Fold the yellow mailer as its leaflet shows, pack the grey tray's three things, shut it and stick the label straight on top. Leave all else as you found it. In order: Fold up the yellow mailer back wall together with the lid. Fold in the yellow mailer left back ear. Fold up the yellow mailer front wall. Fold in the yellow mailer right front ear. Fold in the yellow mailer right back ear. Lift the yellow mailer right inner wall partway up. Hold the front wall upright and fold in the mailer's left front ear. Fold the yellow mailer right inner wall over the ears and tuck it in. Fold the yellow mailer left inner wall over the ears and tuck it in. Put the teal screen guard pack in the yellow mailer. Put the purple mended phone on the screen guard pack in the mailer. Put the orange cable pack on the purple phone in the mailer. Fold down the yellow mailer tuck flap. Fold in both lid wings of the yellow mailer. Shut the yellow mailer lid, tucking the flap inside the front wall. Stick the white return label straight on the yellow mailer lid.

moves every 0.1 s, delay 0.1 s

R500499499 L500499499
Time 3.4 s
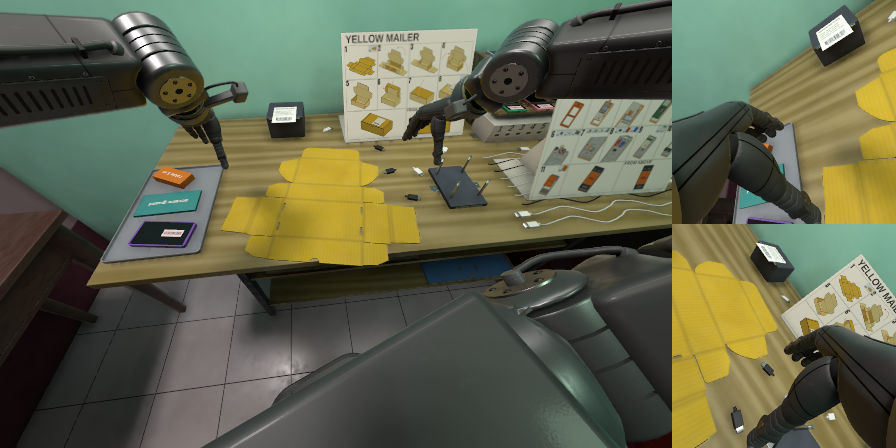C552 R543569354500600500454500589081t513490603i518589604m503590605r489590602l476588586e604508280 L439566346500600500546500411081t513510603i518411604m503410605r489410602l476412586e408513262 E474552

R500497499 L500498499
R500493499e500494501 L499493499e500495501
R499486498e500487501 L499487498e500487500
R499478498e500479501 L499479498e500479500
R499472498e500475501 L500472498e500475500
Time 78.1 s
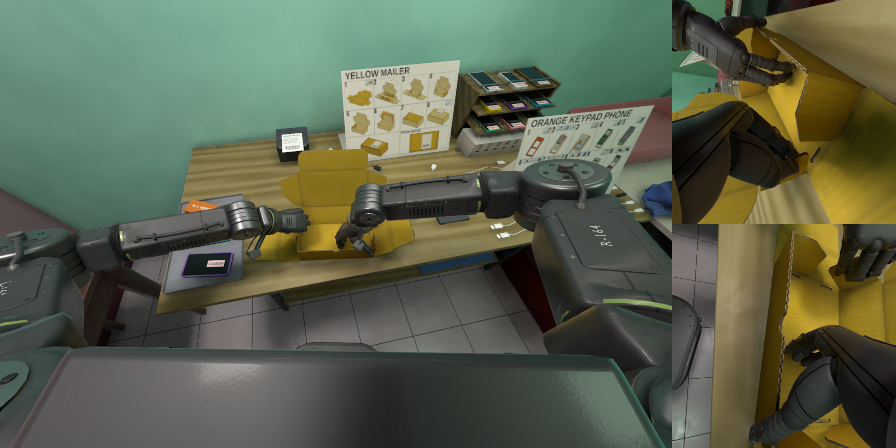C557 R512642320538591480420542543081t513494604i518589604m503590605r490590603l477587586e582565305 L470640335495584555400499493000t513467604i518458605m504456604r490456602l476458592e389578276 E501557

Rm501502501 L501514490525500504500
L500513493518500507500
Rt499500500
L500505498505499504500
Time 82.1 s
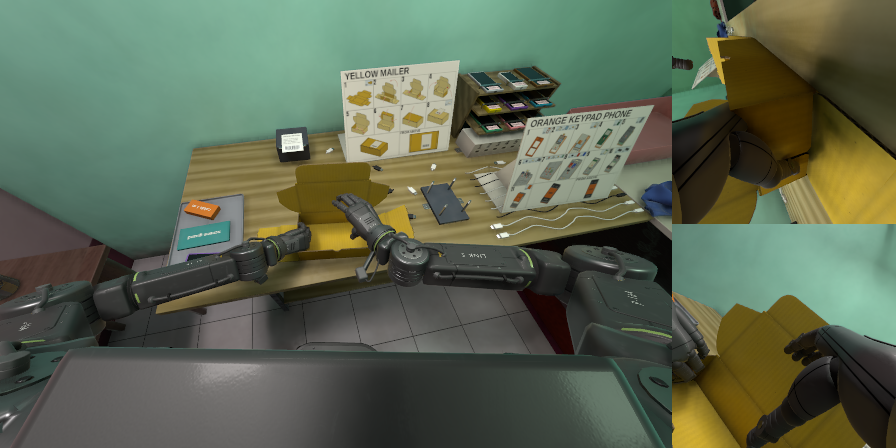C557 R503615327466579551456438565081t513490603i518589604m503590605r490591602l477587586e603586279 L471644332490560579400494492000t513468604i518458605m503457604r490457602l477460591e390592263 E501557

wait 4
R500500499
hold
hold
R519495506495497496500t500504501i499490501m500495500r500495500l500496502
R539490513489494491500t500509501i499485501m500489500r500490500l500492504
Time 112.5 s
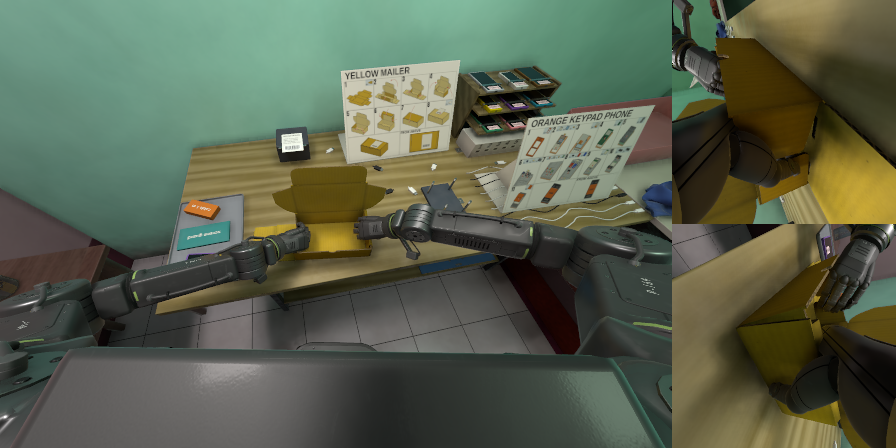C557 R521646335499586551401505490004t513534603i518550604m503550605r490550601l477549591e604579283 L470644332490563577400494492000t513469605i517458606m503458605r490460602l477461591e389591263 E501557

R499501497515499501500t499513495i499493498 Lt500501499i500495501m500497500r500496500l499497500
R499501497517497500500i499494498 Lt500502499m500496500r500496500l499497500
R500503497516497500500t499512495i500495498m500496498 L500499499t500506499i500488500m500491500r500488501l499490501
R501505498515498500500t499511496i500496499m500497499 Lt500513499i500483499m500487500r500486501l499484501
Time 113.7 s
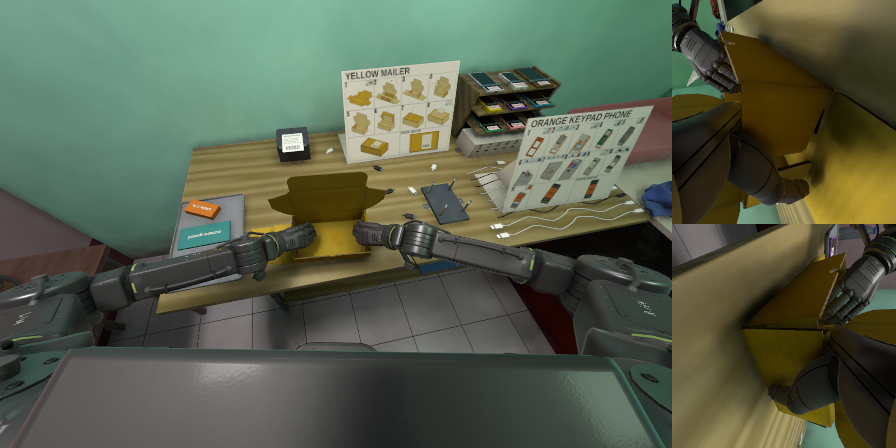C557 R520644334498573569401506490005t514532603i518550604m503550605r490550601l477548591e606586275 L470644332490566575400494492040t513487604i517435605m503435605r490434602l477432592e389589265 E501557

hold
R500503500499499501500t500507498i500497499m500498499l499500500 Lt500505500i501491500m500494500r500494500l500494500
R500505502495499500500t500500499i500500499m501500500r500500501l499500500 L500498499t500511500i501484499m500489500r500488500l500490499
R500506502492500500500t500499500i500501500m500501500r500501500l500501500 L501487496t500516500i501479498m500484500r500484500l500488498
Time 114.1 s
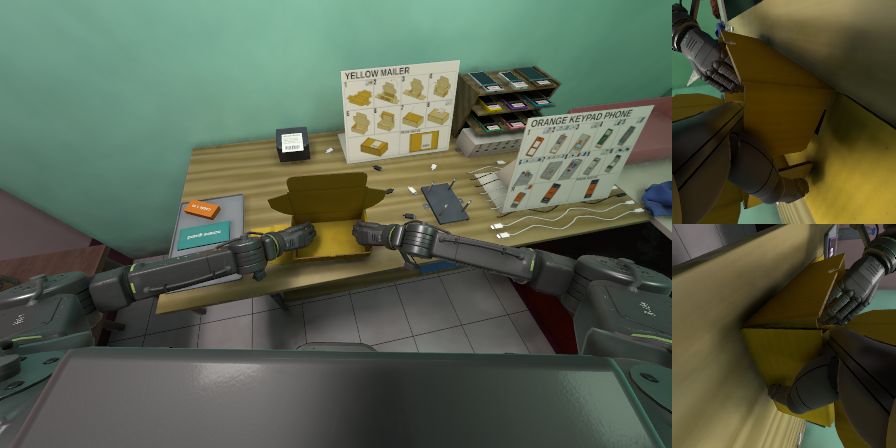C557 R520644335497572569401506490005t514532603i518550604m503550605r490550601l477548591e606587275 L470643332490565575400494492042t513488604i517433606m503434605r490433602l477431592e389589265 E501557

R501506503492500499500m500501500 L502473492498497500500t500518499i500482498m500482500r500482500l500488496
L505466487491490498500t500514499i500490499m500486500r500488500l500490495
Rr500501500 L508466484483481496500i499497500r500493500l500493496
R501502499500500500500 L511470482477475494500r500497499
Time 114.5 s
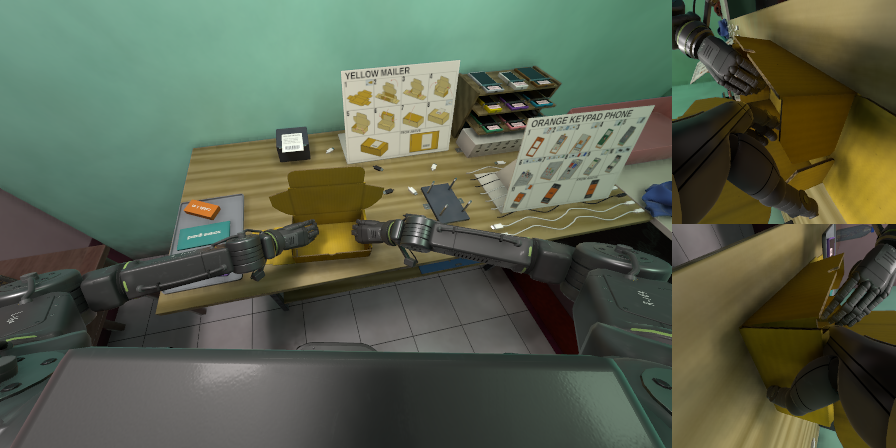C557 R520646335498578562401505489009t514530604i518552605m503552605r490551601l477549591e605583279 L471637330488568573401494489081t513507604i518410604m503414605r490413603l477416588e388587266 E501557

L512473481474472494500t500501500
L513478481473471494500
L513483482472472494500r500499500e524507524
Rt500502499 L514491482472472494500e522499528
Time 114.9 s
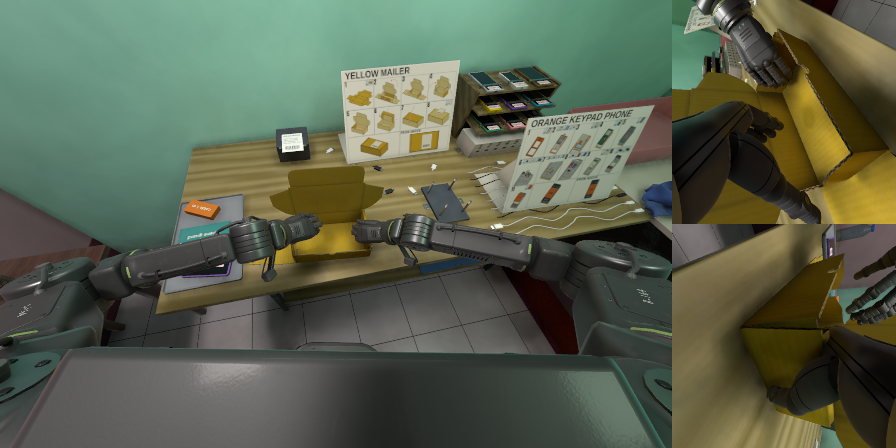C557 R520646335498579561401505489009t514530604i518552605m503552605r490551602l477549591e605583280 L474629324476586545408494461081t512511603i518411604m503411605r490410602l477415587e392589272 E501557

L514497482471473494500e519490531
L515502483471473494500e516483532
L514505484471475494500e514480530
L512515488476480496500e511482524
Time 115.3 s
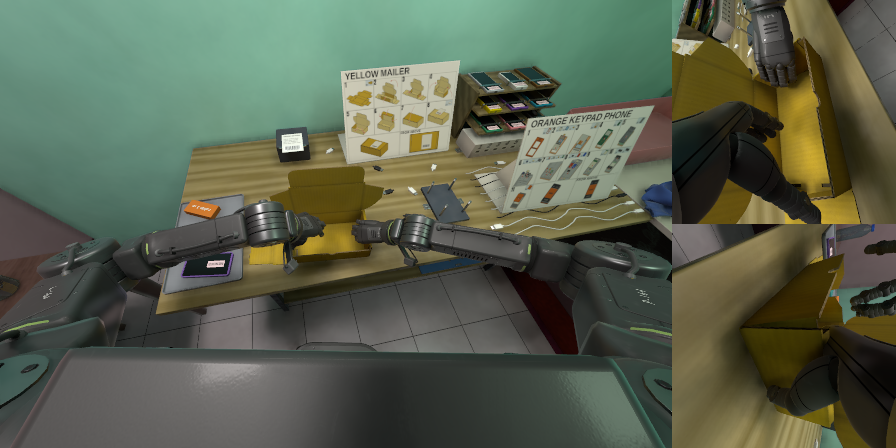C557 R520646335498579561401505489009t514530603i518552605m503552605r490551602l477549591e605583280 L479628316475597502426482436081t513510603i517411604m503411605r490410602l477415587e400586284 E501557

L508525492481486499500e510485519
L505534497487493501500e510488516
L502537501491499503500e511489515
Rt499502499i500499499 L499528507493505505500e513488516
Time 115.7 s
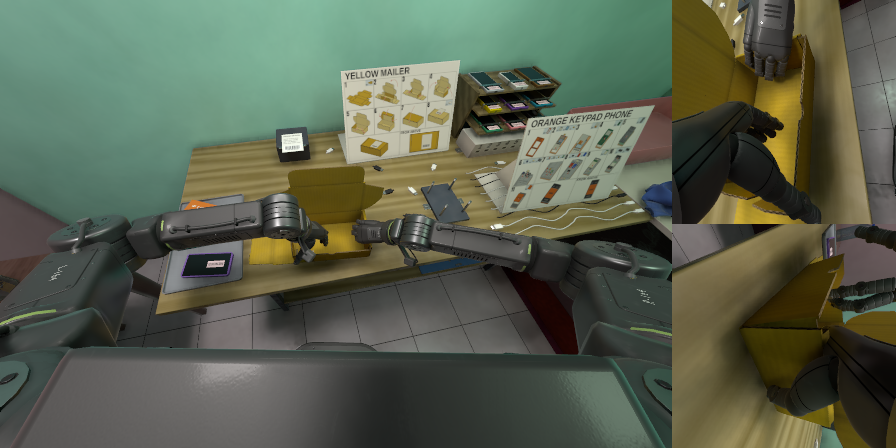C557 R520646335498579561401505489009t514530603i518552605m503552605r490551602l477549591e605583280 L482634313479595479435470430081t513510603i517411604m503411605r490410602l477415587e403582288 E501557

Rt499503499 L498515512493510507500e515485519
L498508512494512507500e515485518
L499508509495511505500e513488514
L499507505497507503500
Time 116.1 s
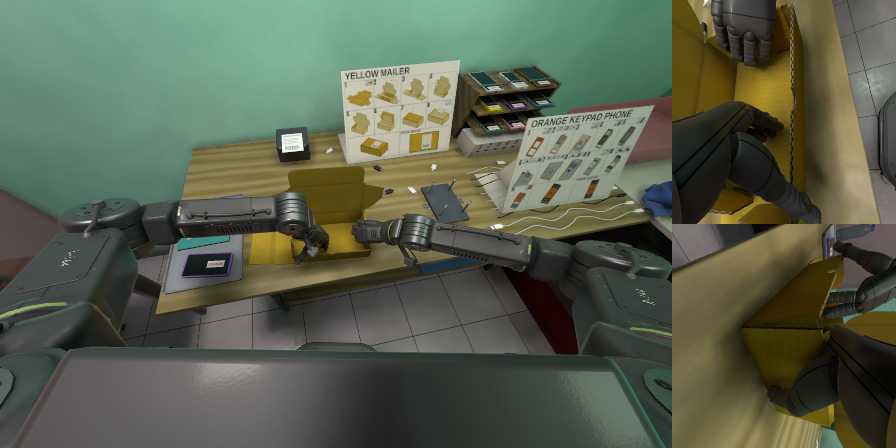C557 R520646335498579561401505490009t514530603i518552604m503552605r490551602l477549591e605583280 L481642316470591473432460438081t513511603i517411604m503411605r490410602l477415587e407577294 E501557

hold
Ri499498500 Lm500497500
Lt498497501m500496500
Lt498496501m500495500
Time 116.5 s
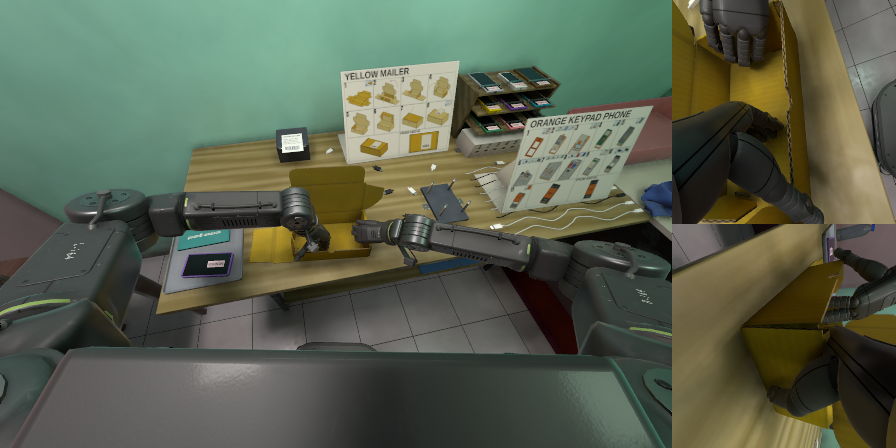C557 R520647335498579561401505490009t514530603i518552604m503552605r490551602l477549591e604583280 L481643317467590473430457443081t514513602i517411604m504414605r490410602l477415587e409576297 E501557

Rt500504500i500497500 Lm500494500
R500500501501500500500 Lt497495501m499493500
R500498502500500499500 Lt497496501
R500497504500501499500t500504499 Lt497496501m499492500
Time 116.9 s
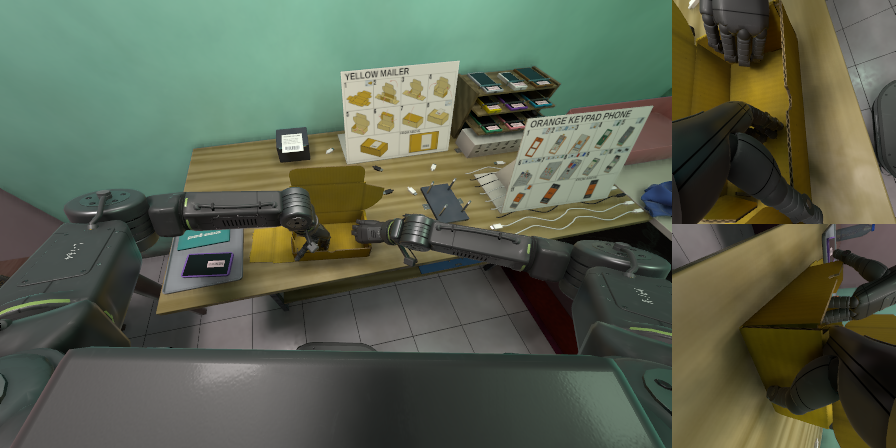C557 R520646336498579561401506490008t514530604i518551605m503552605r490551602l477549591e604583281 L481643318467590473430457443081t514511603i517411604m504414605r490410602l477415587e409576297 E501557

R499497505499502499500t499504498i500498499 Lm499491500
R498497506499502499500 L498504499499500501500
R498497506499502498500 L498504499t497497501m500490500
Ri500498499
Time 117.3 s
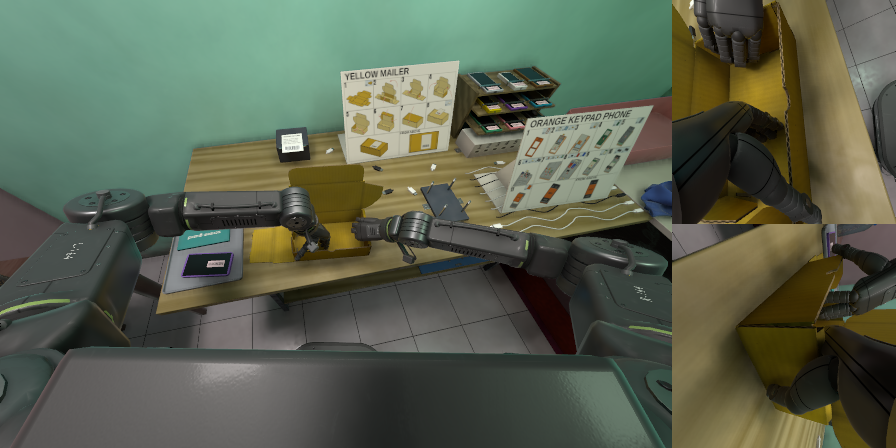C557 R519646337500580560401507491007t515531603i518551605m503552605r490551602l477549591e603583281 L481643318467590473430457443081t513510603i517411604m503413605r490410602l477414587e409576297 E501557

Lm500489499
Rt498503499
Rt497503499i500498499 Lm501489498l499498499
hold
Lm501488498
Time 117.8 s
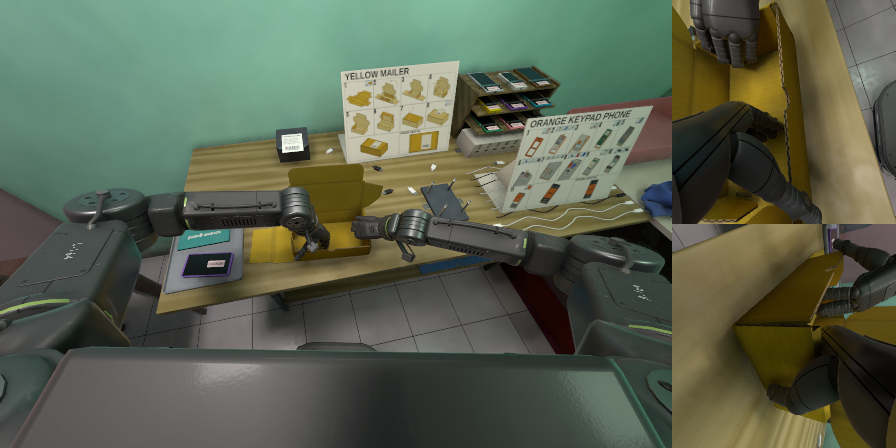C557 R519646338502580560401508492007t514531603i518551604m503552605r490551602l477549591e603583282 L481642318467591474430457443081t513511603i517411604m503412606r490410602l477413586e409575297 E501557

Rt497498501i500502501m500498500r500499501l500502500
Rt499507498i499498500m500497499r500496501l500500501
Rt501518493i499492498m500495498 Lm501487497
Rt504525488i499487495m501493497l500499500
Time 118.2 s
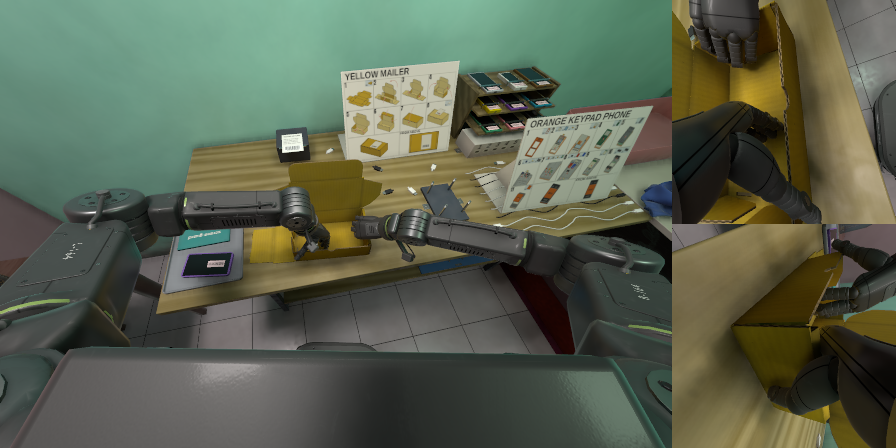C557 R519645338502580560401508492007t513531604i518552605m503551605r489550603l477550592e603583282 L481642318467591474430457443081t513510603i517411604m503412606r490410602l476412586e409575297 E501557

Rt503521490i500491496r501495498 Lm501486497
Rt502518492i500492497r501494498l500498500 Lt497497500
Rt502516493i499493498m500495498
Rt502514494i499494498r500496498 Lm502485497
Rt502513495i499495499m499496499
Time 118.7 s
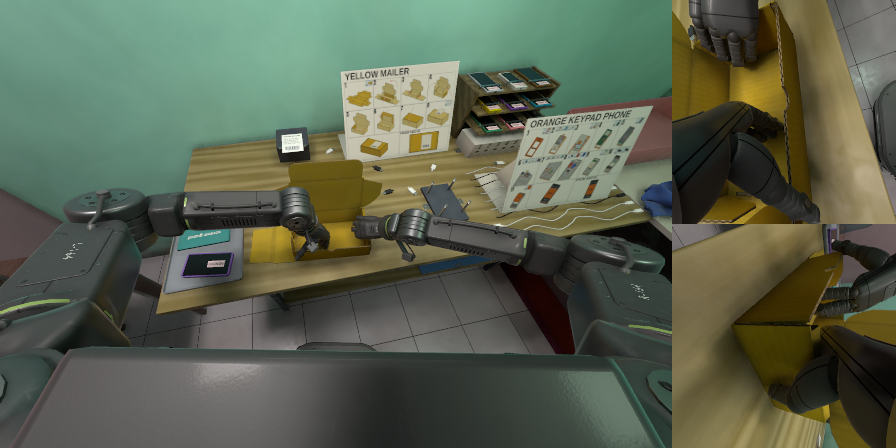C557 R519645338502580560401508492005t514532604i517550605m503550605r489549602l477548592e603583282 L481643318467591474430457443081t512508603i517411604m503412606r490410602l476412586e409575297 E501557

Rt502511496i500497499m500497499 Lt498499500m502485496
Rt502510496r500497499 Lm501484496
Rt501508497i500498499m500498499r500498499
Rt501506498i500499500
R500500500 Lm501483496
Rt502509497 Lt498498500
Ri500498499
Lt499499500
Lm501482496
hold
Rt502510496i500497499
Rt502511496m500497499
Lm501481495
Rt502511496l499499499
R499499499505499501500
R499499498510498501500
R499500498513495501500l500499500
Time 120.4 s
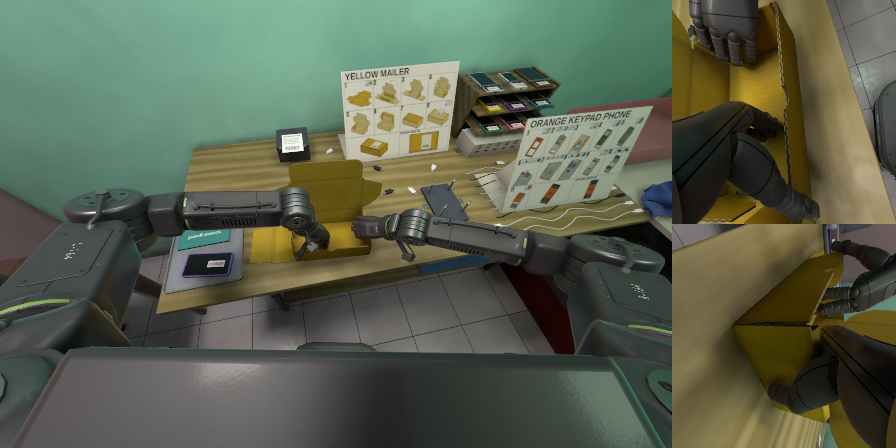C557 R520645338502580560401508492005t514532604i518550604m503550605r489549602l476548592e603583282 L481643318467591474430457443081t513506604i517411604m503412605r490410602l476412586e409575297 E501557

R498502498511494500500l501500500 Lm501480495
R498504498508494499500l501499500 Lm501480494
R499506499t501511496 Lt499499500
R499509499t500511496i500498500m500499500
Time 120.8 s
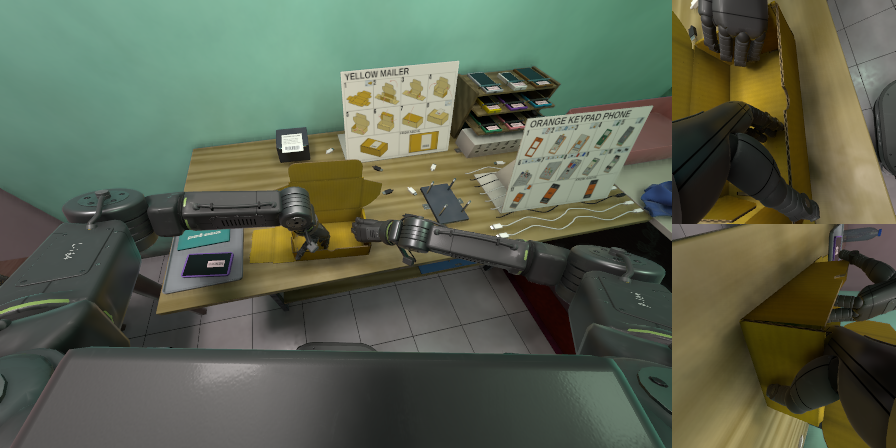C557 R519645338498572570401509487006t515531604i518550604m503549605r489548602l477548592e604585279 L481642318467591474430458443081t513507604i517411604m503410605r490410602l476412586e408575297 E501557

R500510499i500499500
R500510499t499511496i500498499m500498499 Lm502486496
Rt500510497m501499499 Lm502488497
R501506500t501509497 Lm502490498
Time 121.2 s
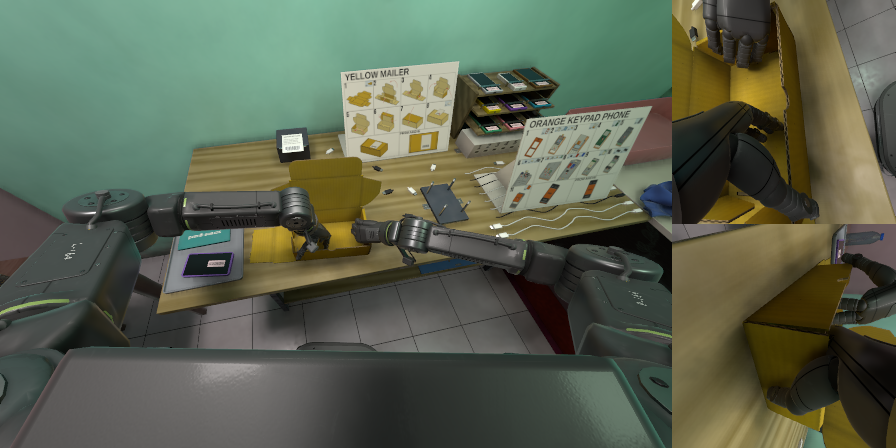C557 R519646338498572570401510486006t513530604i518549604m503548605r489547601l477547592e604585280 L481643318467591474430458443081t513506604i517411604m503404603r490410602l476412586e408576297 E501557

R501503500t501511497 Lm502493499
R500502501t502514496i500498500m500499500 Lm501495500
Rt502515495i499497499m500498499 Lm501499501
Lm501501502
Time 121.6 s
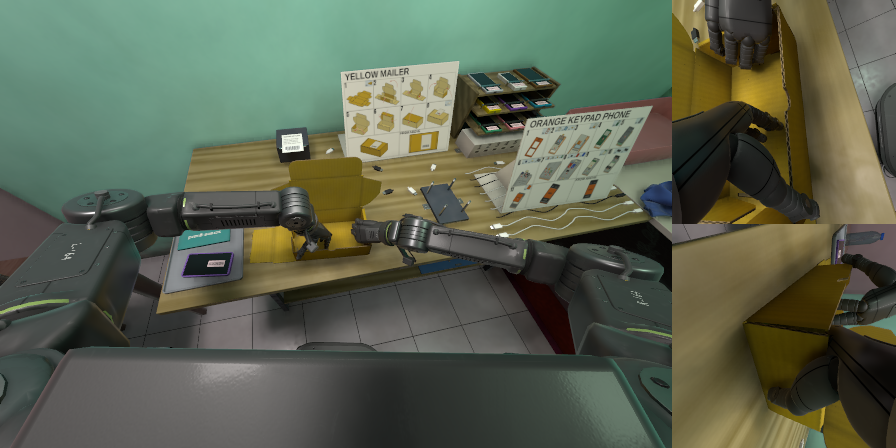C557 R519646338498572569401510486006t512530604i518549604m504548604r489547601l477547592e604585280 L481642318468591475429459442081t513506603i517411604m504400602r490410602l476412586e408576297 E501557

R500503500t501512496 Lm501503502
Rt500511497i500498500m500499500 Lm501504503
Rt500510497 Lm501506503
Lm501508504
Rt500508498i500499500m500499500 Lm501509504
Rt499507498m499500500 Lm500511504
Rt499505499i500501500r500501500 Lm500513504
Rt499504499m500501500 Lm500514504
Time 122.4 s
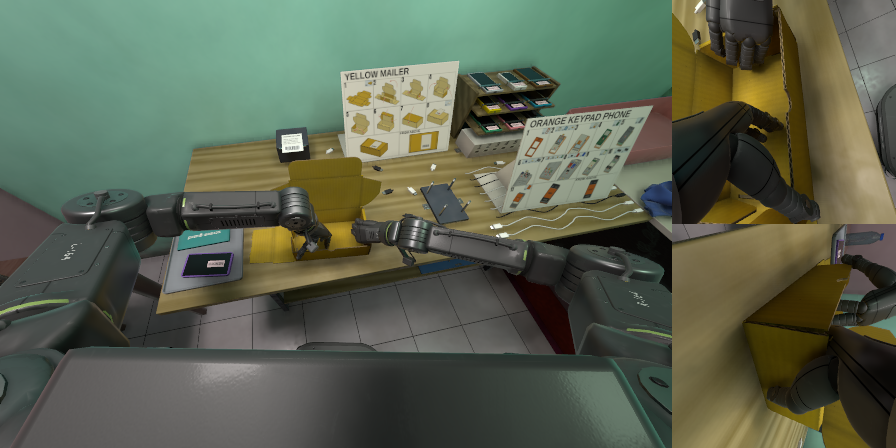C557 R519646337498572570401510486006t513530604i517549605m504548605r489547601l477547592e604585279 L481642318468591475429460442081t513507603i517411604m504402604r490410602l476412586e408575297 E501557

Rt499503499i500502500 Lm500516504
Rt499502499r500501501l500501500 Lm501517504
Rt500503499 Lm501516503
Rt500505499
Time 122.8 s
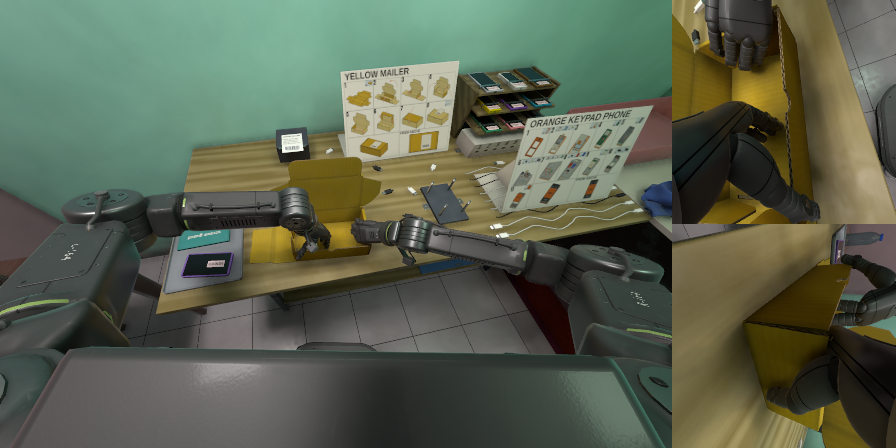C557 R519646337497571570401510486008t513529605i517551605m504549605r489548602l477547592e604585279 L481642318468591475429459443081t513507603i517411604m503410606r490410602l476412586e408576296 E501557

Rt499500500i500500501m500501500r500502500l500502500
Rt500501500i500499501r500501500l500504500 Lm500501500
Lm499498499
Lm499496499
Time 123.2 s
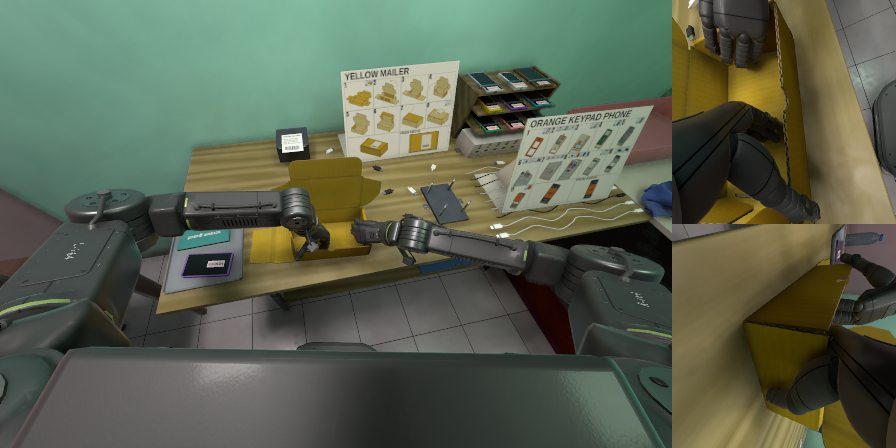C557 R519646337497571570401510486010t513528605i517551606m504550605r489550602l477549592e604585279 L481643318467590473430457443079t513507603i517410604m504420607r490410602l476412586e409576297 E501557

Lm499493499
Rt499502499 Li500502501m500492499
Lm500491499
Rt499503499 Lm500490498
Lm500489498
Lm500487498
Lm500487498
Li501503501m499486498
Rt499504500 Lm499485498
Lm499485498
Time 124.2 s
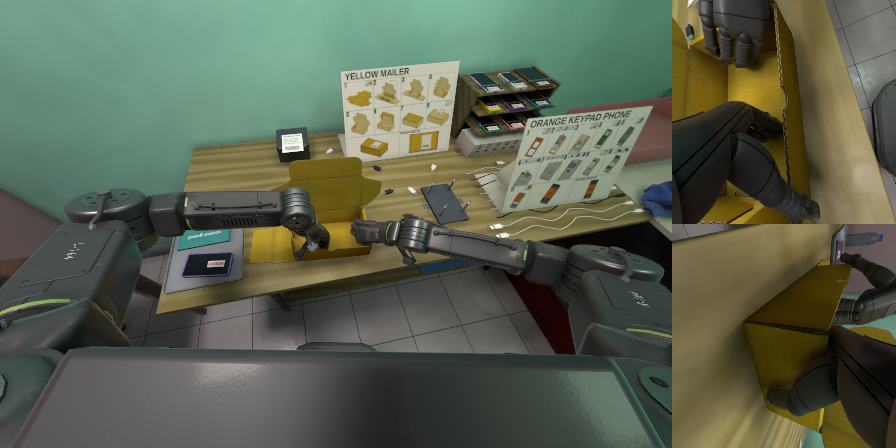C557 R519646337497571570401510486010t513528605i517550606m504550605r489550602l477552592e604585279 L481643318466590473430457443080t513506603i518412604m504415605r490410602l476412586e409576297 E501557

Lm499484497
Rt499504499 Li499499500m499483497
Lm499482497
R501505500t499504498 Li499498499m499481496
R501507500 Li500499500m499480496
Rt499505498 Lm499480495
Lm499479495
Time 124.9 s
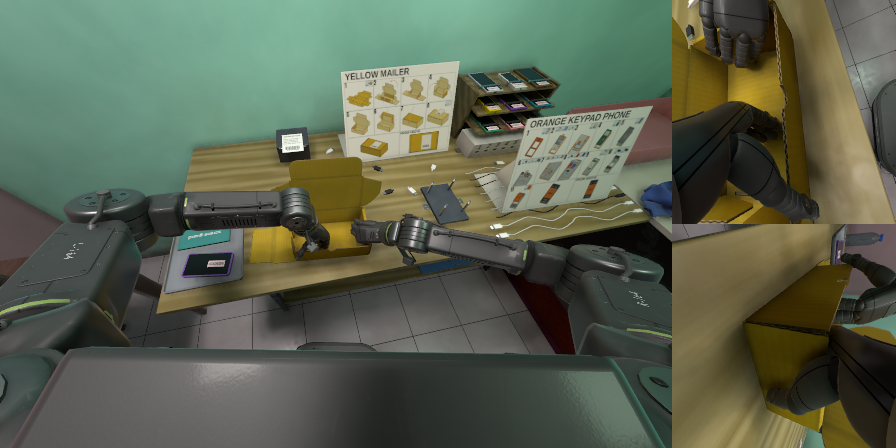C557 R519646338497571570401510486010t512528605i517550606m504550605r489550602l477552592e604585280 L481643318466590473430457443081t513506604i518411604m503415606r490410602l476412586e409576297 E501557

R500500500500500500500t500506499 L500500500500500500500m499478495
Lm499479495
Rt501506499 L500501500m499480494
R500501500 Lt500503500
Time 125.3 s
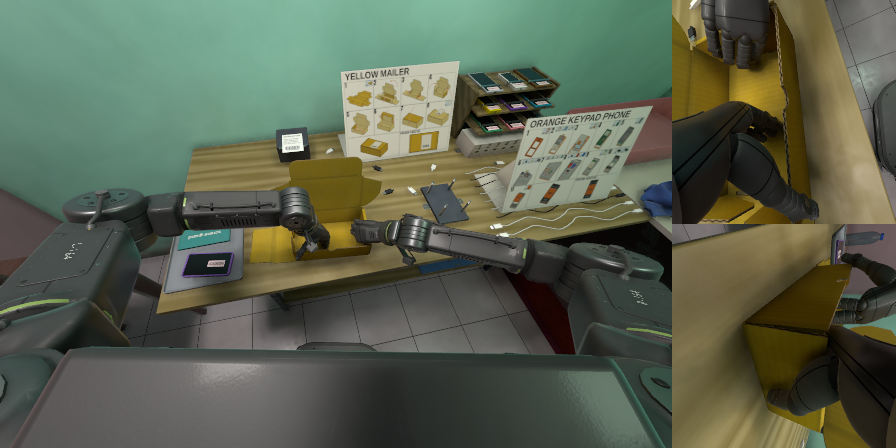C557 R519646337498573569401510486009t512528605i517550606m504550605r489550602l477552592e604585280 L481642318467591474429458443081t513506604i518411604m503408605r490410602l476412586e408575297 E501557

Lm499486495
Rt500506498 Lt500503499m500489497
R500503500 L500503499t500502500m500492498
R501506500502500501500 L500505499m500494499
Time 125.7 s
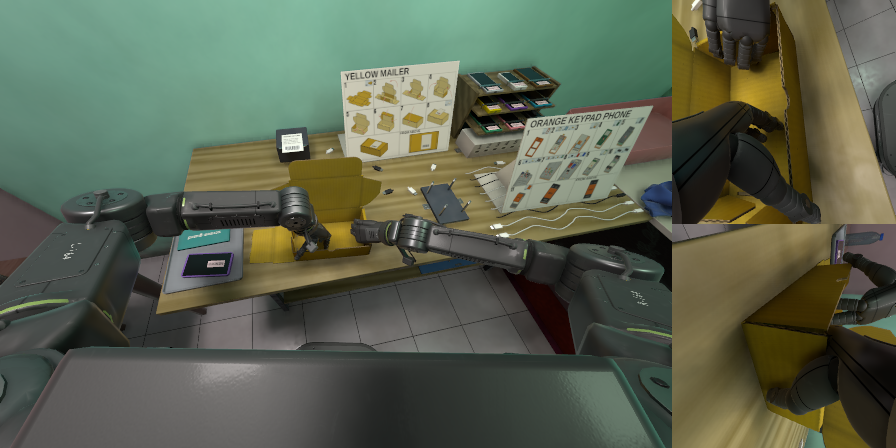C557 R519646337498572569401510486009t512528605i517550606m504550605r489550602l477552592e604585280 L481642318467591474429458443081t513509603i518411604m503401603r490410602l476412586e408575296 E501557

R501508500 L499507499498500502500m500497499
R501510500503500501500t500507498 Lm500499500
R501511500504499500500t501507498 Lm500501501
R502511501505499500500 Lm501503502
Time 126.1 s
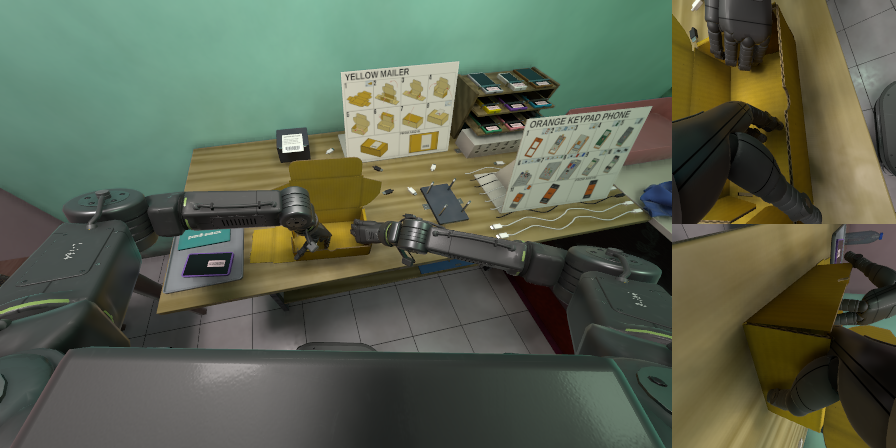C557 R519646338497571570401509487010t512528605i517550606m504550605r489550602l477552592e603586280 L481642318467591474429458443081t513512603i518411604m503401602r490410602l476412586e409576297 E501557

R502511501t502508498 Lm501504502
R502511501505499501500 Lm501506503
R502510501504499501500t502509498 Lm501507503
R500500501500500500500 L500500501500500500500t500498501m501509504
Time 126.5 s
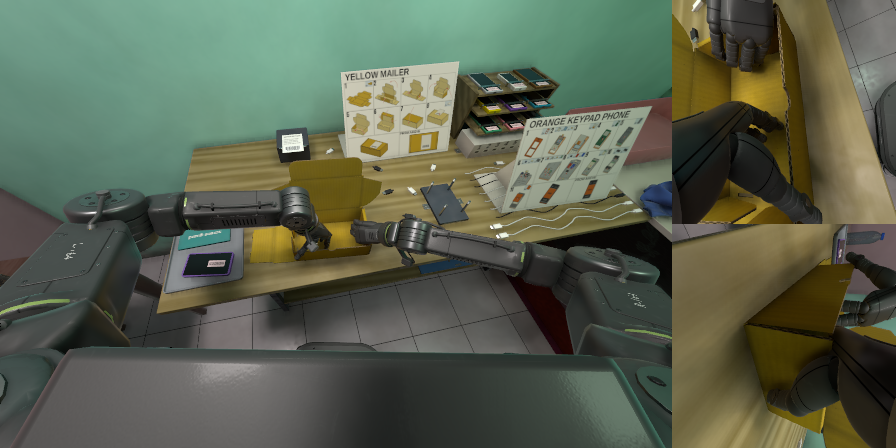C557 R519646338498571570401510487010t512527605i517550606m504550605r489550602l477552592e603586280 L481642319467591474429459443081t513512603i518411604m503402603r490410602l476412586e409576297 E501557

Lm501510504
Rt503509498 Lt499497501m501511504
Rt503509498 Lt499495501m500507501
hold
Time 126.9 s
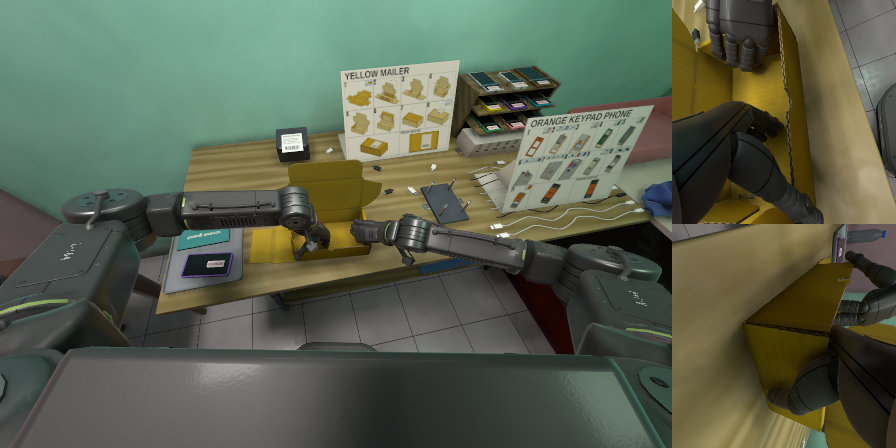C557 R518646337499572569401510487009t513529605i517550606m504550605r489550602l477552592e603585279 L481642318468591475429459443081t513512603i518411604m504413607r490410602l476412586e408575296 E501557

R500501499502499503500 Lt499495501m500498499
R502498498501499507500 Lm500496499
R503497498500499512500
R503499498500499515500
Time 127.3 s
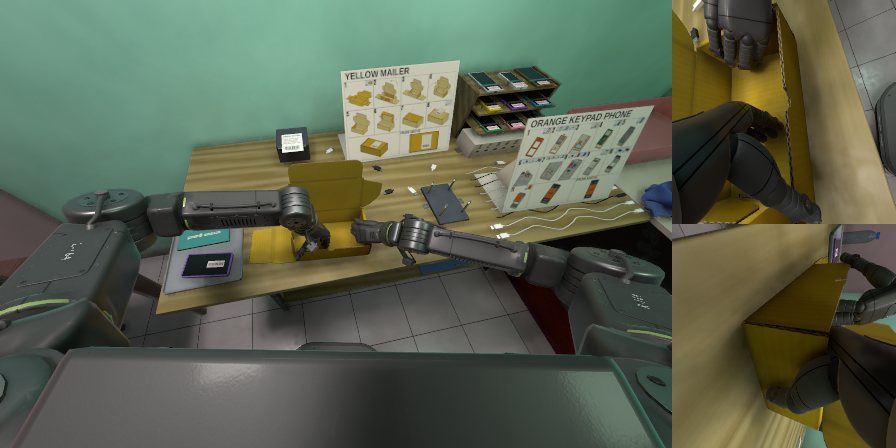C557 R519645337496571570401507487008t513529605i517550606m504550605r489550602l477552592e604586278 L481642318467591474429458443081t513509603i518411604m504411606r490410602l476412586e408575296 E501557

R503502499500499514500
R502506498500499510500 Lt498499500
R502509498 L500501499t498498500
R502510499t500510497 Lt497498500
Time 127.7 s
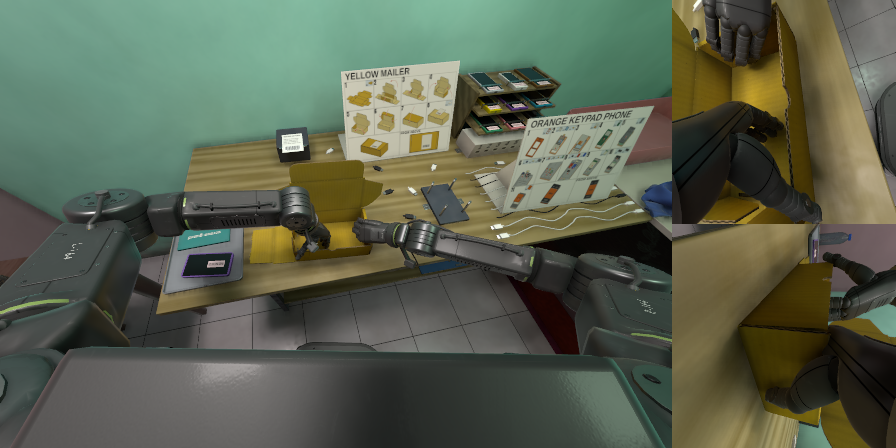C557 R519645337487571569401493488010t513528605i517550606m504550605r489550602l477552592e606586276 L481642318467591474429458443081t514509603i518411604m504410606r490410602l476412586e409575296 E501557

R502509499
R502505499t502511496
R502503500 Lt497498500
R502502500
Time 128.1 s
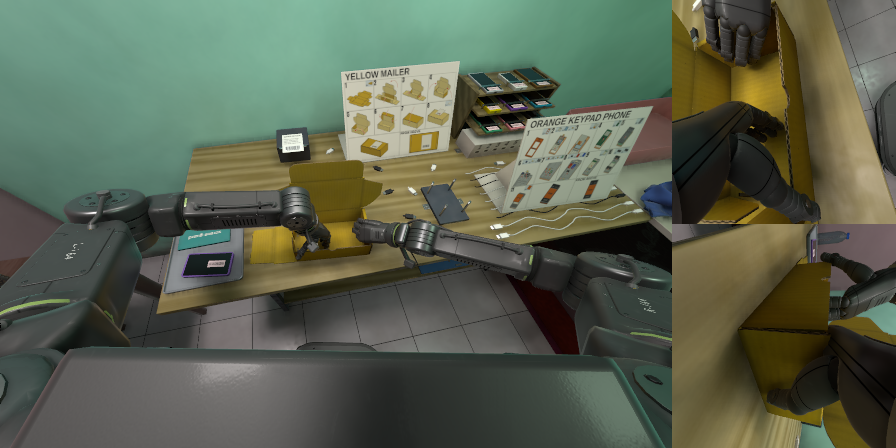C557 R519646337487572568401493488010t511527605i517550606m504550605r489550602l477552592e606586276 L482642318467591474429458443081t513508603i518411604m504411606r490410602l476412586e409576297 E501557

Rt503512496 Lm499500499
Lt497499500m499499499
R502503499
Rt502512496
hold
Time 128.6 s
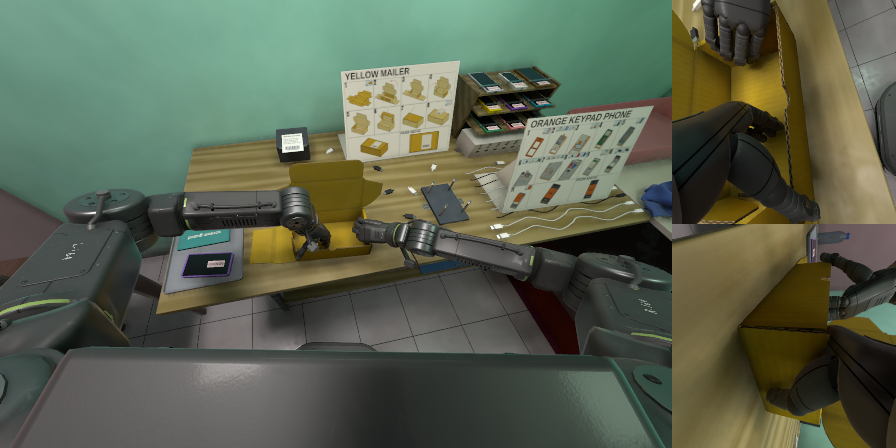C557 R519645337487571569401493488009t513528604i517550606m504550605r489550602l477552592e606586276 L482642318467591474429458443081t513507603i518411604m503410605r490410602l476412586e409576296 E501557

hold
Rt502513496
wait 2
R501501499502498495500
R500499499503497488500
R499499499503497481500
R498501499503497480500t501512496
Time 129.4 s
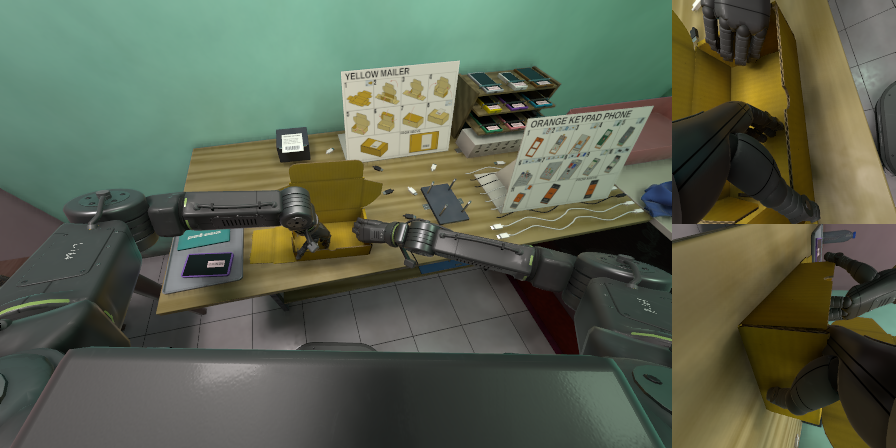C557 R519645337492572569401502487008t513530604i517550606m504550605r489550602l477552592e605585277 L481642318467591474429458443081t513507603i518411604m503410605r490410602l476412586e409576296 E501557

R498504499503498485500
R498507498i500498499
R498508498t500509497
R499508499501500499500 Lt500499500
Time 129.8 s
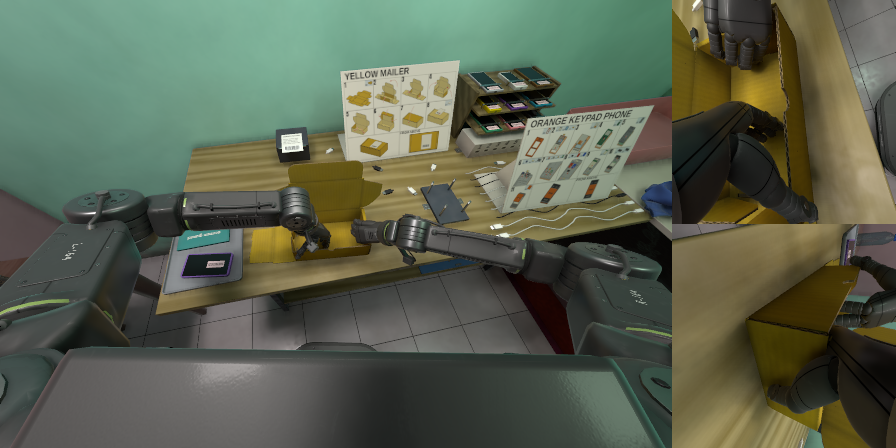C557 R519646337502570571402517486006t513532604i517551606m504550605r489550602l477552592e603585280 L481642318467591474429458443081t511507603i518411604m503410605r490410602l476412586e408576296 E501557

R499508499t500508497
Lt501499500
Rt501508497
Rt502508498i501498500 Lt502500500
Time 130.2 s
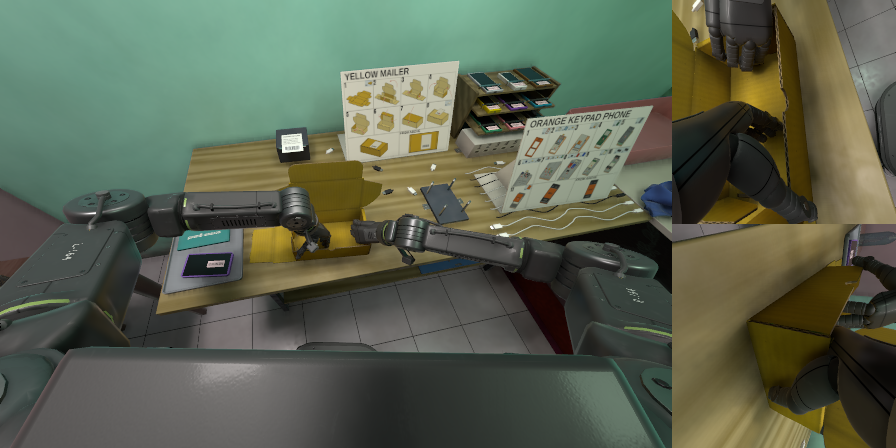C557 R519646337502571570403517486007t512531604i517550605m504550605r489550602l477552592e602585281 L481642318467591474429458443081t511506603i518411604m503410605r490410602l476412586e408576296 E501557

Lt501503500
Rt502507498 Lt501504500
Ri500498499
Rt503507498
Ri500498499
hold
Rt503507498
R499508499503500498500
R499509499t503506498
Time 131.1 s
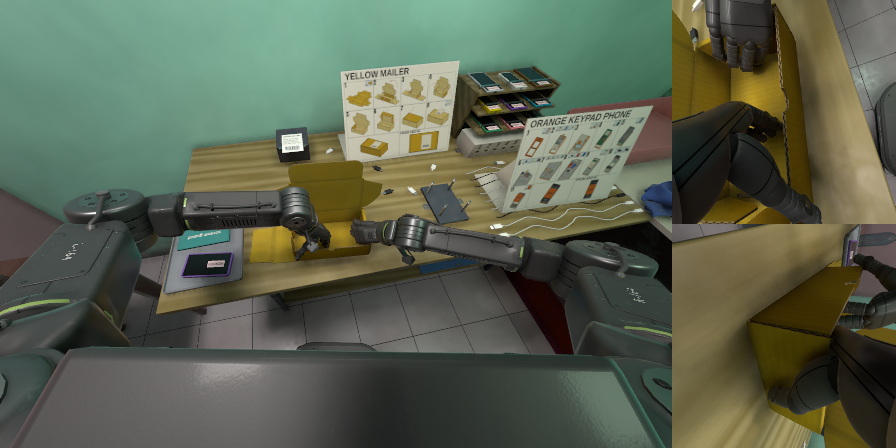C557 R519646337502571570403517485007t512530604i518550605m504550605r489550602l477552592e602585281 L481642318467591474429458443081t513510603i518411604m503410605r490410602l476412586e408576296 E501557

hold
R500507500
R500502500502501501500i499498500
R500497500502501502500
